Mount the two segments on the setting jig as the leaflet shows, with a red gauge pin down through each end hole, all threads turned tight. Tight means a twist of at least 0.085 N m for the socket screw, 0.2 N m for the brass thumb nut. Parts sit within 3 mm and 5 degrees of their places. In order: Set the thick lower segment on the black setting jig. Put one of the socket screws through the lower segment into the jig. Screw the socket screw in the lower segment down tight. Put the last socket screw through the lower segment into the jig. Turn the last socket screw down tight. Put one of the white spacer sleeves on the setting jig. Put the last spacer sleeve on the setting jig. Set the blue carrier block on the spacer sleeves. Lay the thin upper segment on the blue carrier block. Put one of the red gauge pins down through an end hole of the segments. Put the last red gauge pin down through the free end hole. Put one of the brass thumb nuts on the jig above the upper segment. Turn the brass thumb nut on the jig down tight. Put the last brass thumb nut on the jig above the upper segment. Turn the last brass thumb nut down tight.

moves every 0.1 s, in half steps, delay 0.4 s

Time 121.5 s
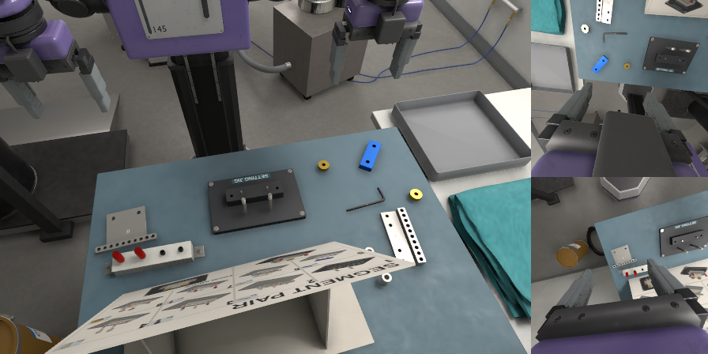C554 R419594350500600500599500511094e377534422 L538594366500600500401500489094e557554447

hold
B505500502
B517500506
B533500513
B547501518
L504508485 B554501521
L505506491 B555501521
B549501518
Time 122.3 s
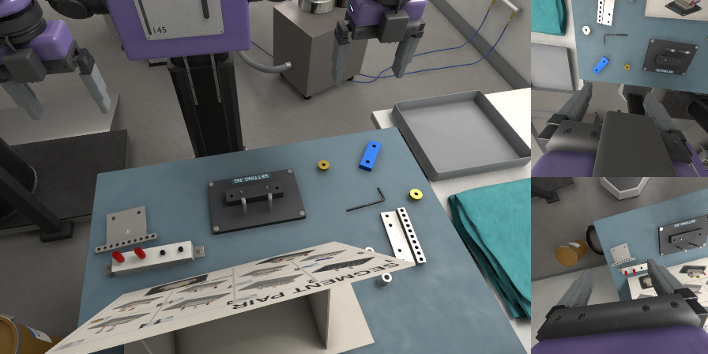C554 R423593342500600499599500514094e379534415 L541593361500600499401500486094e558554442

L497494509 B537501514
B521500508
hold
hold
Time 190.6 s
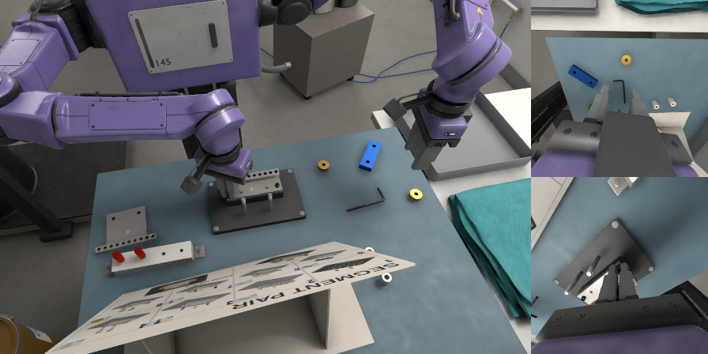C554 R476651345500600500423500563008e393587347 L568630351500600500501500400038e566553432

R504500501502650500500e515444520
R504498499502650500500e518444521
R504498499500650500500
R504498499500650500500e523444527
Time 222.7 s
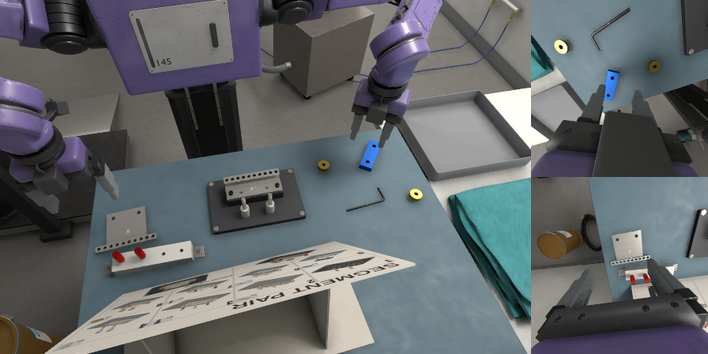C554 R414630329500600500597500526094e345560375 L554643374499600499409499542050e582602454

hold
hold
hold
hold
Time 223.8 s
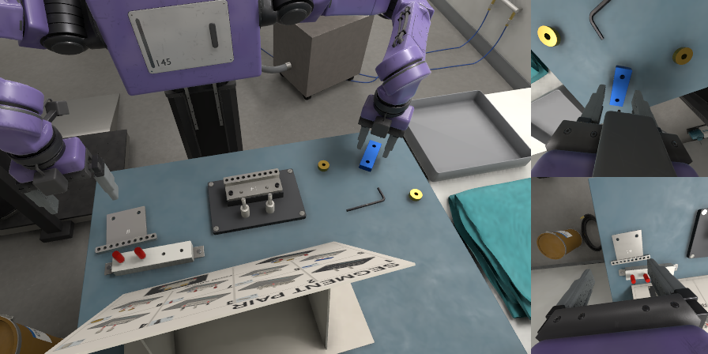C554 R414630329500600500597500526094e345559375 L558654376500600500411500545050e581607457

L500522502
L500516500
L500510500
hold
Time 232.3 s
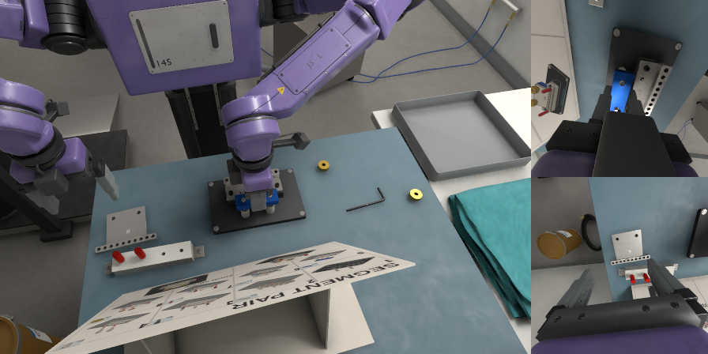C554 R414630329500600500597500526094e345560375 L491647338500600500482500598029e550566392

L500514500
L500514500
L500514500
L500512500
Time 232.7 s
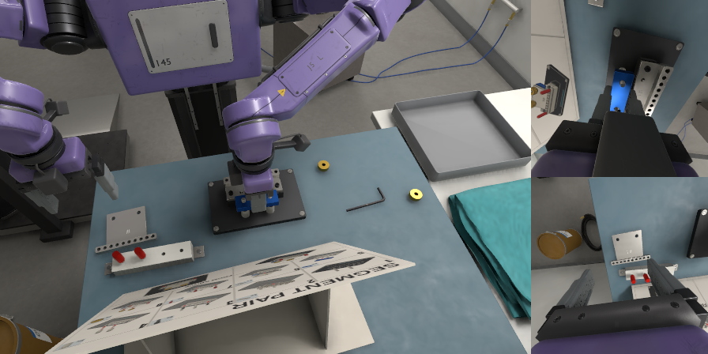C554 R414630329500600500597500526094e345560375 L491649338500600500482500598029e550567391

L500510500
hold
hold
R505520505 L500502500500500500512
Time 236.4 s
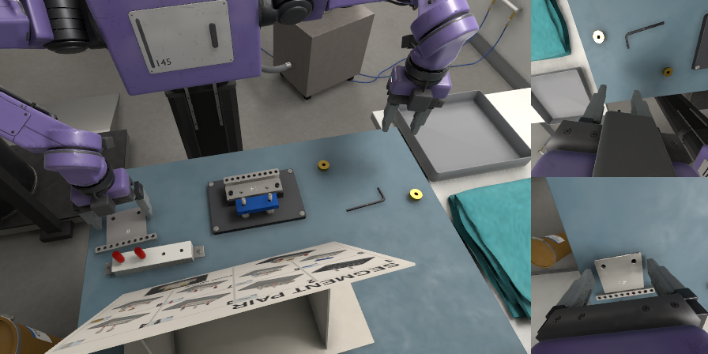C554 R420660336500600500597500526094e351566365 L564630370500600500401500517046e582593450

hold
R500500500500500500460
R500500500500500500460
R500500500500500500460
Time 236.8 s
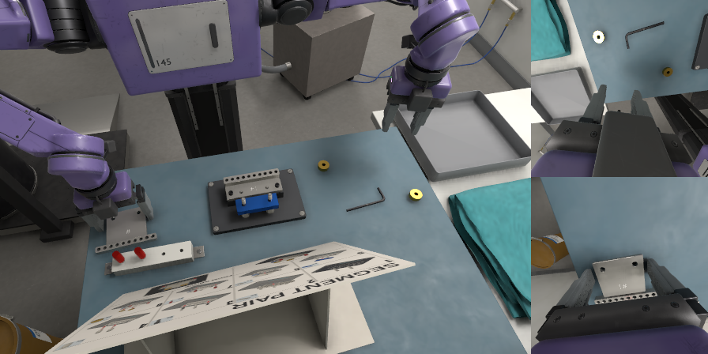C554 R419662336500600500597500526094e351567365 L564630370500600500401500517046e582593450

R500500500500500500490
R500500500500500500490
R500500500500500500490
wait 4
R500478500500494500500e493500505
R504454501500482500500e488494512
R514420500498444500500e487488516
R529398503498406500500e494486513
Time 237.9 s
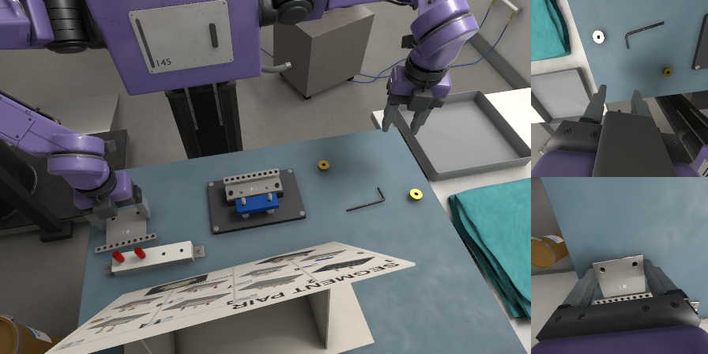C554 R419662336500600500597500526082e351567365 L564630370500600500401500517046e582593450

R552392506498378500500e514486500 L500500502
R574400506500368500500e536486484
R594422506500364500500e559490466
R609442506500364500500e576498455
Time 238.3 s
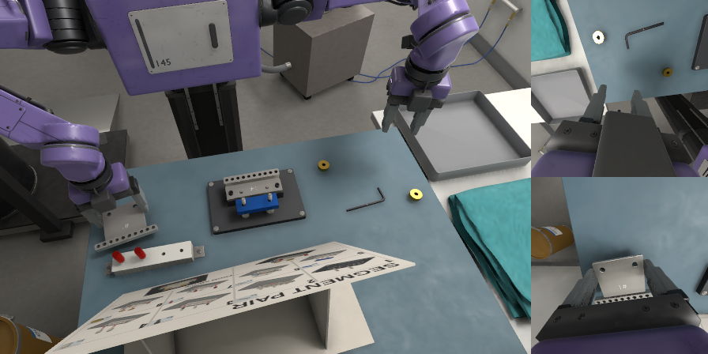C554 R422649336500600500581500559082e349566367 L564630370500600500401500517046e582593450

R619460508500364498500e587508451
R623474510500364498500e595520450
R626486511500366498500e601530451
R626494511500366498500e606538454
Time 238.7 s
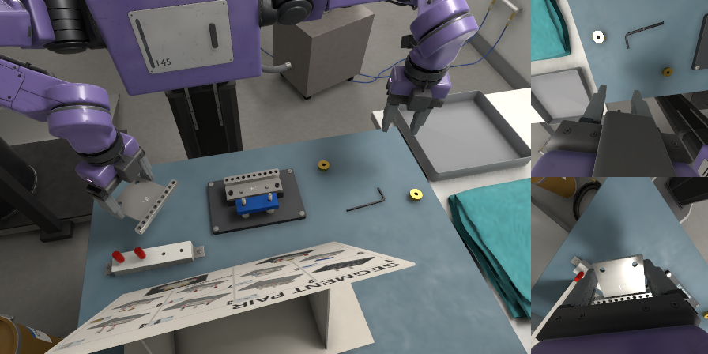C554 R438636337499600501513500599082e358564362 L564630370500600500401500517046e582593450

R628498511499364496500e609544461
R627498509499364496500e610552469
R625500509499364496500e614558477
R621504510500370498500e613560487
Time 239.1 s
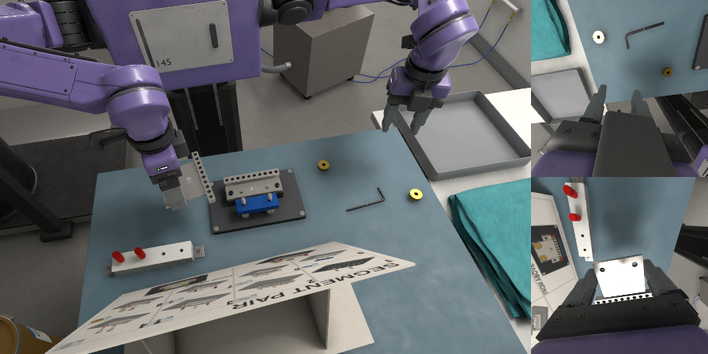C554 R460633339499600501437499577082e376568354 L564630370500600500401500517046e582593450

R605518509500394498500
R584532506500424498500
R551538504500458498500
R523536502500480498500
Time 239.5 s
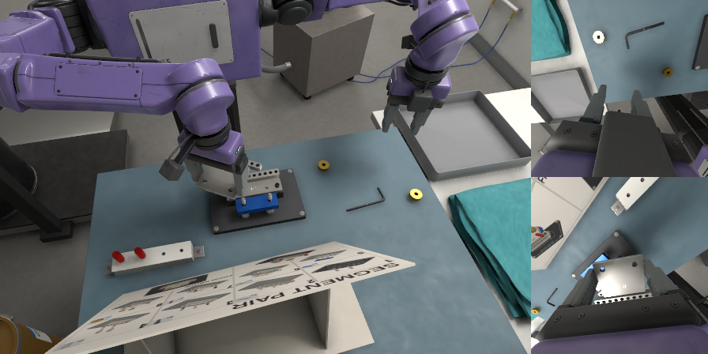C554 R481634340499600500400499508082e396577349 L564630370500600500401500517046e582593450

R504522499
hold
hold
R500498500
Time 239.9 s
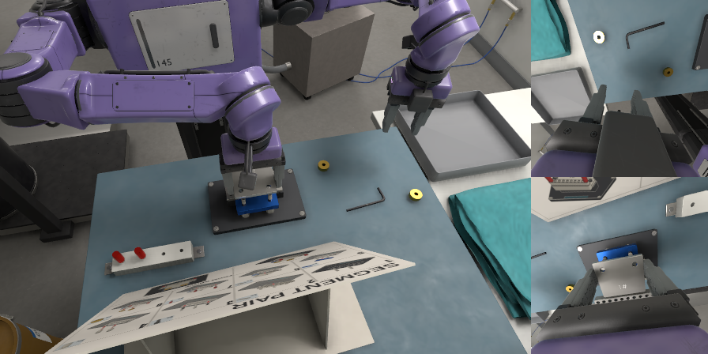C554 R490639341500600500402500482082e407584349 L565630370500600500401500517046e582593450

hold
hold
hold
hold
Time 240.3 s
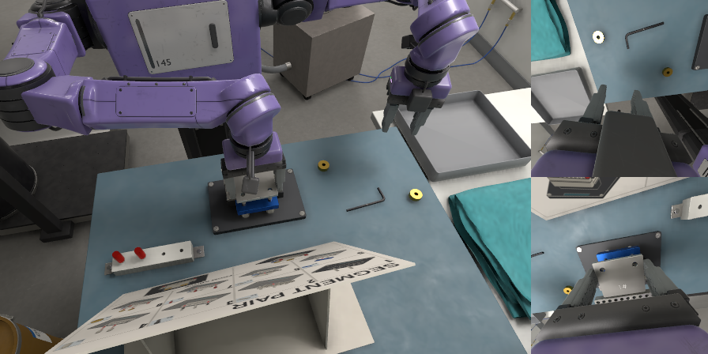C554 R490641341500600500402500481082e406585349 L564630370500600500401500517046e582593450

R498502500
R498506500500502500500
R498510500
R498510498
R498510500
R500510500
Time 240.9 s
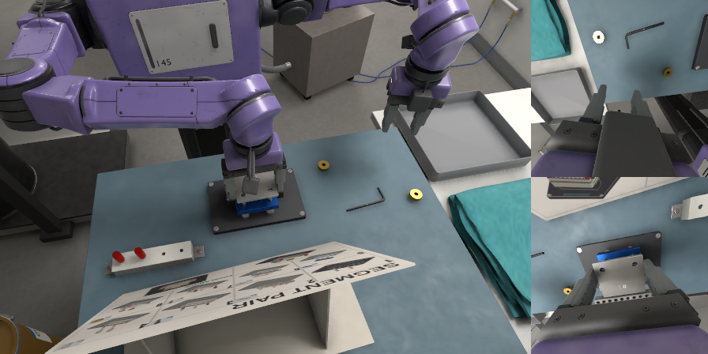C554 R490642341500600500402500482082e406586349 L564630370500600500401500517046e582593450

R500512500
R500512500
R498510500
R498510500
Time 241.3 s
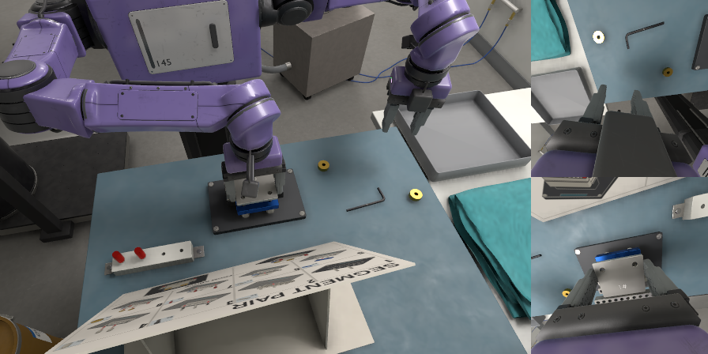C554 R490644341500600500402500482082e406587349 L564630370500600500401500517046e582593450

hold
R500504500
Re500512498
R500502500
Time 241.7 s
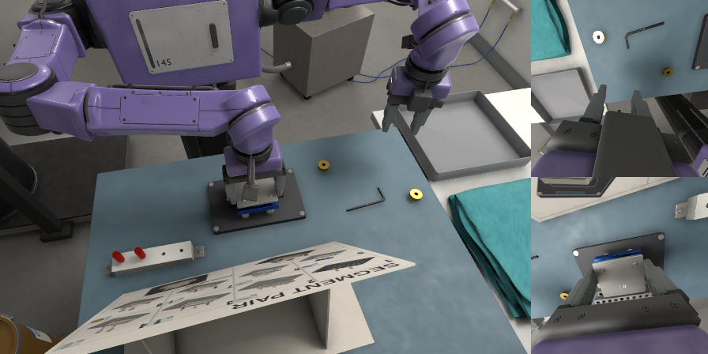C554 R490646341500600500402500482082e406588349 L564630370500600500401500517046e582593450

hold
R500498500
hold
hold
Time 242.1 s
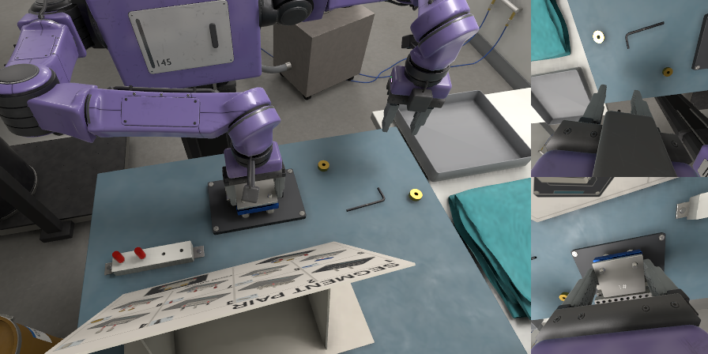C554 R490647341500600499402500482082e407589348 L564630370500600500401500517046e582593450

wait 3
R498498500
R494500503
R493500505
R496502503
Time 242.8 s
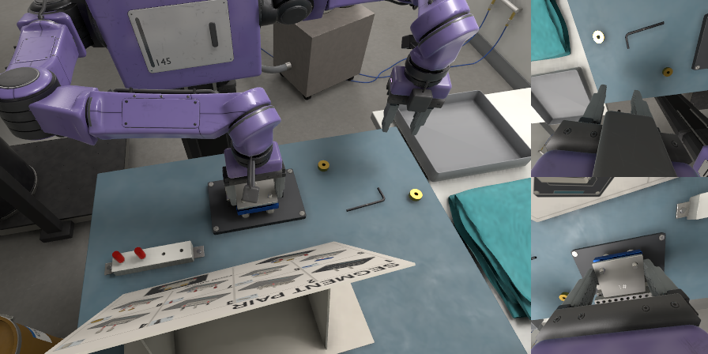C554 R490647341500600500402500482082e406589348 L564630370500600500401500517046e582593450

R500502500
R506502497
R505502495
R503502493
R495500493
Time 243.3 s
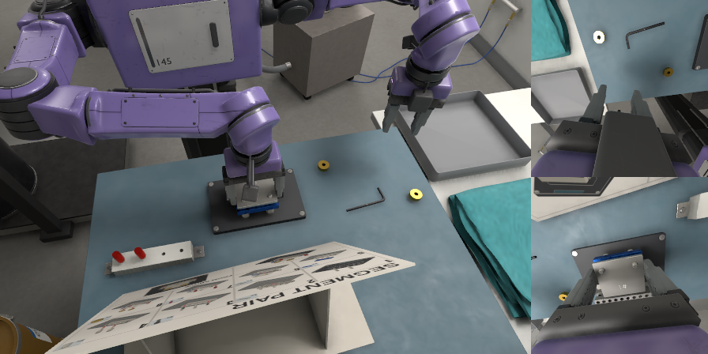C554 R490647341500600499402500482082e406589348 L565630370499600500401499517046e582593450

R495498495
R498498498
R500498502
R503498508
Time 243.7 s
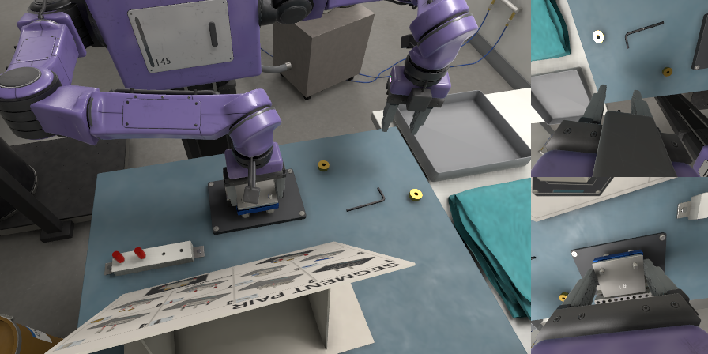C554 R490647341500600500402500482082e407589348 L564630370500600500401500517046e582593450

R503498506
R500498502
R498500500
R498504498
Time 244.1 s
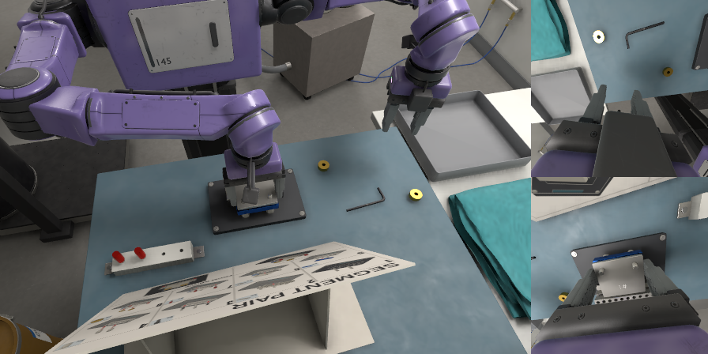C554 R490648341500600500402500482082e406589348 L564630370500600500401500517046e582593450

R498506498
hold
hold
R500498500
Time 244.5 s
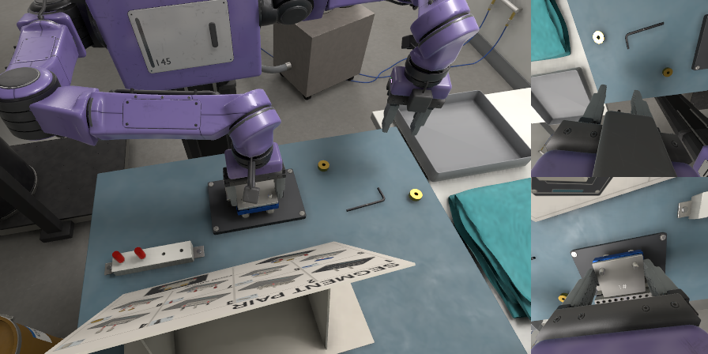C554 R490648341500600500402500482082e406589348 L564630370500600500401500517046e582593450

hold
hold
hold
hold
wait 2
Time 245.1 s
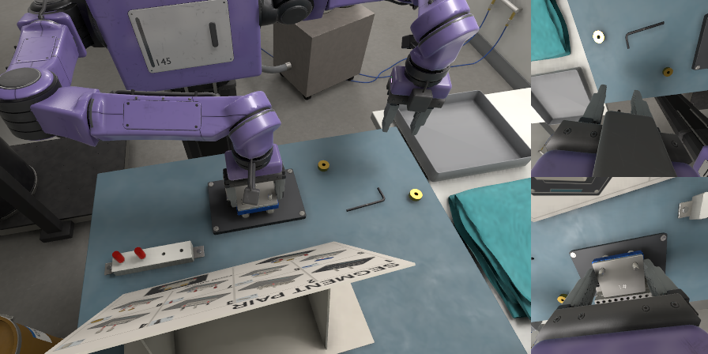C554 R490648341500600500402500482082e407589348 L564630370500600500401500517046e582593450

hold
R500500500500500500512
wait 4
R498488500500502500500
R496470499500504500500
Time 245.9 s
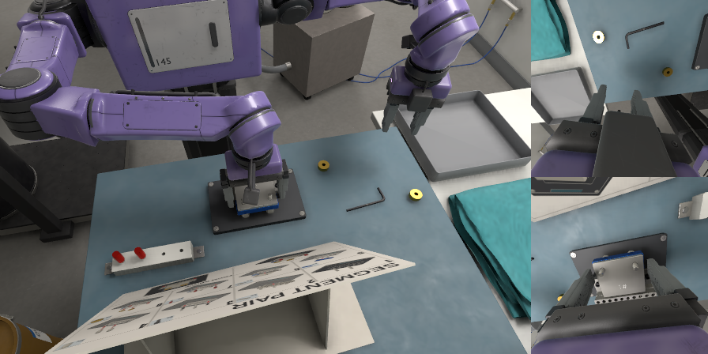C554 R490648341500600500402500482094e407589348 L564630370500600500401500517046e582593450

R480448491500516500500
R458436481500532500460
R425444462500550500460e430458495
R398462446500560500460e404468496
R376484436502566500475e390478498
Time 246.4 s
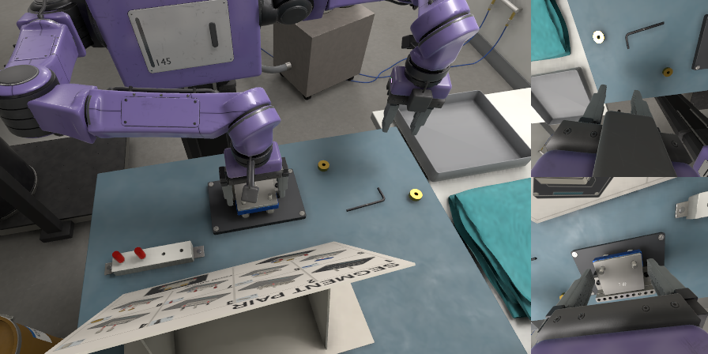C554 R489644340500600500401500485094e406587348 L564630370500600500401500517046e582593450

R369496433502568500500e385482505
R367500433502570500500e388488511
R367500433500570502500e393490518
R372502436500568502500e404496520
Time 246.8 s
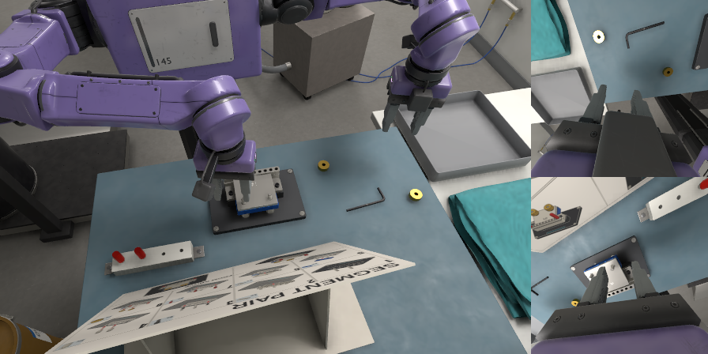C554 R474637332500600499402500518028e391580348 L564630370499600500401499517046e582593450

R378506439500562502500e417500522
R398516448500552502500e432506519
R420526459500540502500
R449532474500524502500
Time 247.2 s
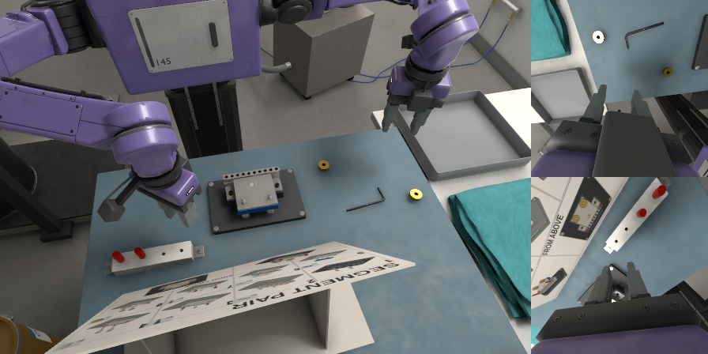C554 R449637320501600500420501560028e372578350 L564630370499600500401499517046e582593450

R473532486
R491524495
R498514498500500500500
hold
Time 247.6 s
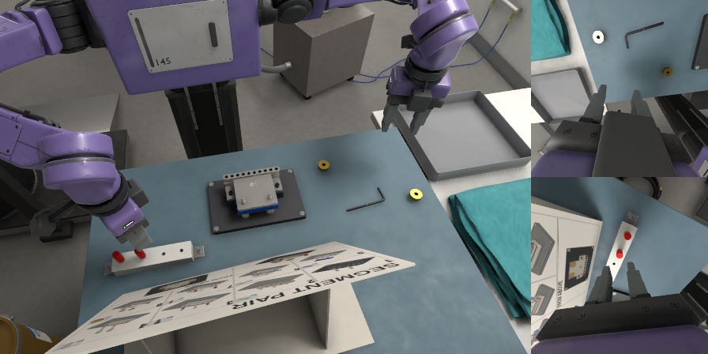C554 R436641313500600500435500576028e363580353 L564630370500600500401500517046e582593450

hold
hold
hold
hold
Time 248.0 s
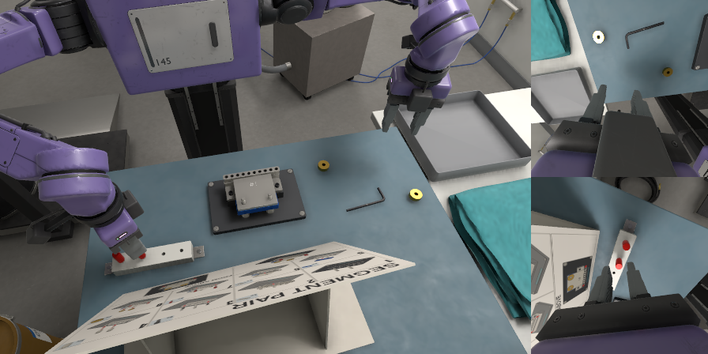C554 R435643313500600500436500577028e362581353 L564630370500600500401500517046e583593450

R500510500
R500520500
R500532500
R500536500
R500536500
R500530500
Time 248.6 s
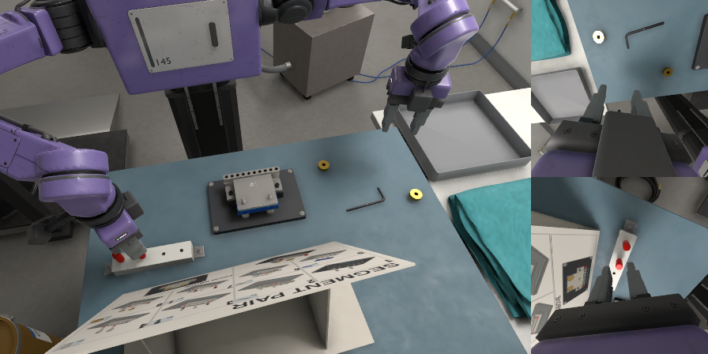C554 R435645313500600500436500577028e362582353 L564630370500600500401500517046e582593450

R500522500
R500514500e500512498
Re500512498
R500502500
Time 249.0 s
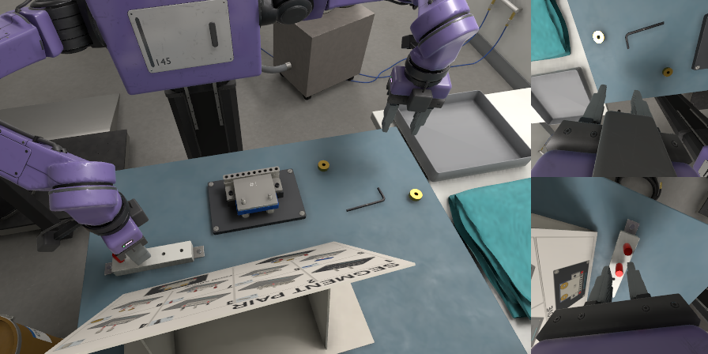C554 R435651313500600500436500576028e362584352 L564630370500600500401500517046e582593450

hold
hold
hold
R500500500500500500472
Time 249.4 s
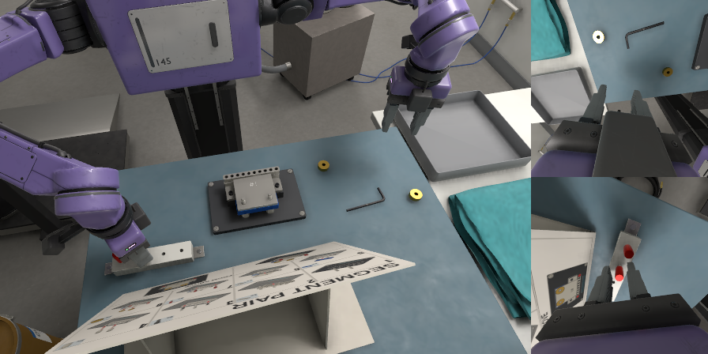C554 R435652313500600500436500576028e362586352 L564630370500600500401500517046e582593450

hold
hold
hold
hold
hold
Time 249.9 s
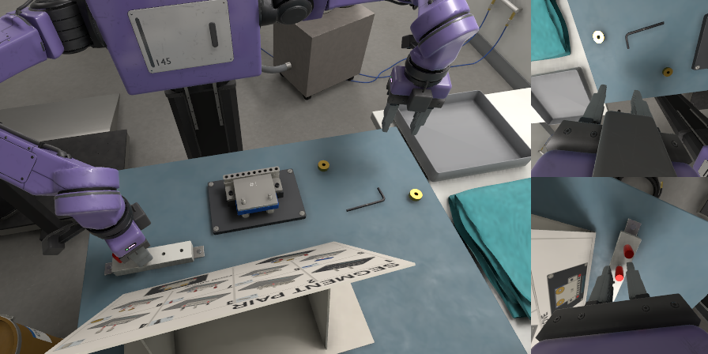C554 R435653313500600500436500577013e362586352 L564630370500600500401500517046e582593450

R500478500
R500454502
R509420507
R521400515
R546396533e529446503
R571408551e546450498
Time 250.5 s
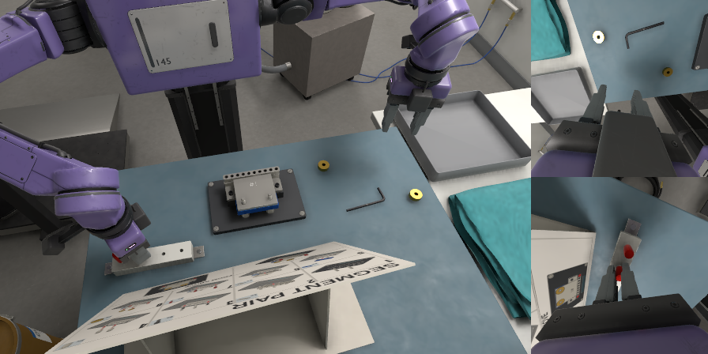C554 R435650313500600500436500577013e362584353 L564630370500600500401500517046e582593450

R596436567e566458493
R610462575e578462493
R617482580e586468494
R619494581e592476495
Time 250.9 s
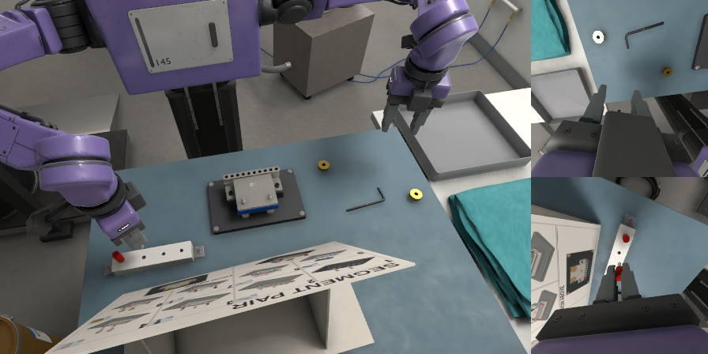C554 R440635316500600500436500577013e366575353 L564630370500600500401500517046e582593450

R619498583e597480498
R619500583e602484503
R619500583e603488509
R619500581e608490516
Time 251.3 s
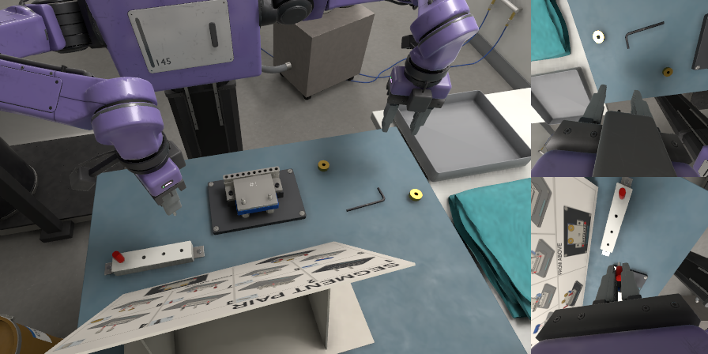C554 R459628329499600500436500577013e381569352 L564630370500600500401500517046e582593450

R615502580e607494523
R608506575e604500527
R590520562e587510524
R568532545e566516517
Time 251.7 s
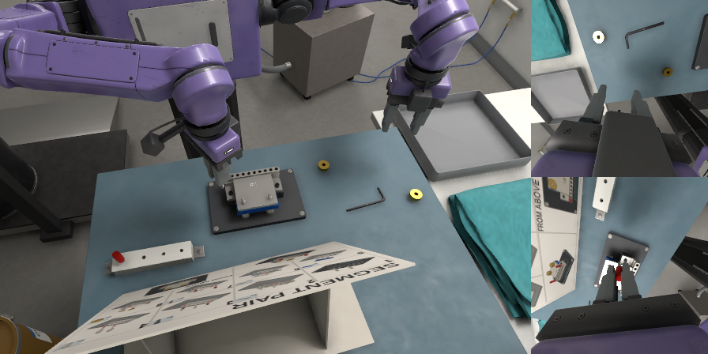C554 R482628345499600500436499577013e399567353 L564630370500600500401500517046e582593450

R539538526e539520506
R518536511
R503524504
hold
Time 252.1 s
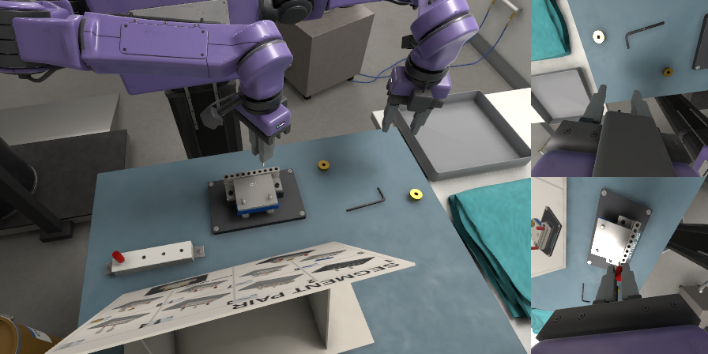C554 R499631356499600500436499576013e415567358 L564630370500600500401500517046e582593450

hold
hold
hold
hold
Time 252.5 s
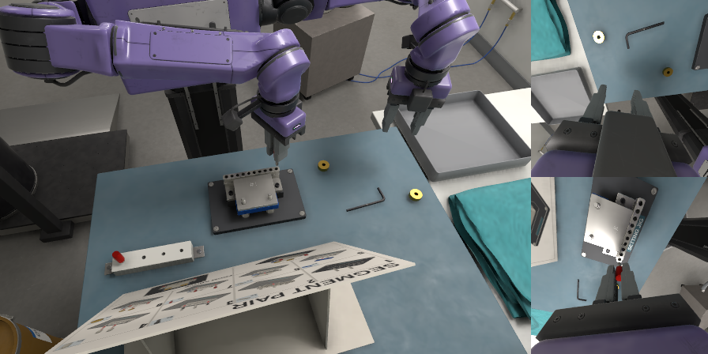C554 R501635358500600500436500577013e418570357 L564630370500600500401500517046e582593450

hold
R500502498
R500506498
R498510498
R498512500
R498514500
R500514500
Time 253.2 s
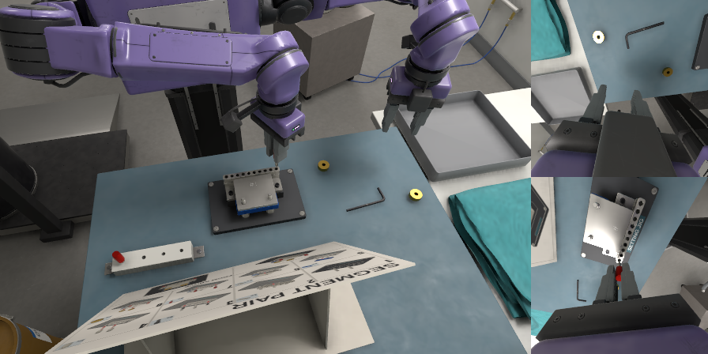C554 R501636357500600500436500577013e418570357 L564630370500600500401500517046e583593450

R500514500
R500512500
R500512500
R500512500
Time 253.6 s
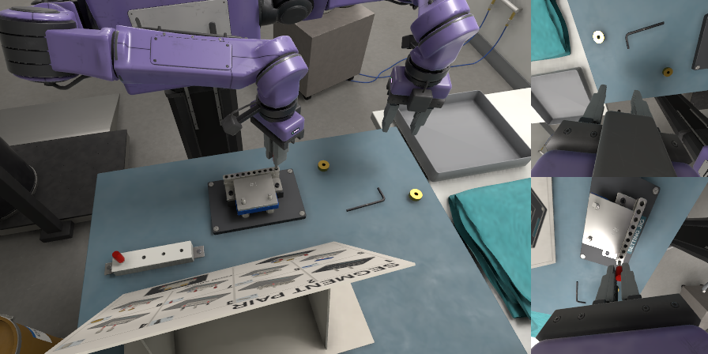C554 R501638357500600500436500577013e418571357 L564630370500600500401500517046e583593450

R500514500
R500514500
R500514498
R500516498
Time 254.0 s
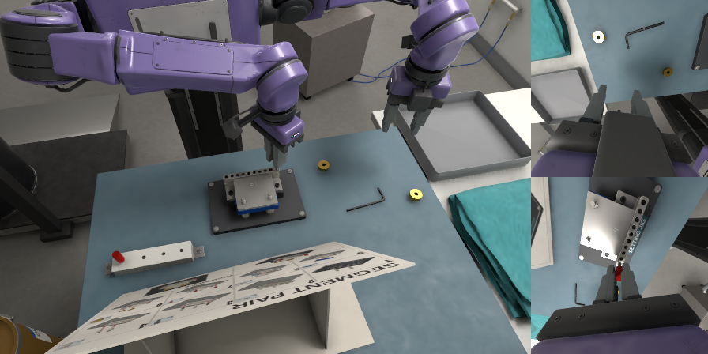C554 R501640357500600500436500577013e418572357 L564630370500600500401500517046e582593450

R500514498
R500514498
R500510498
hold
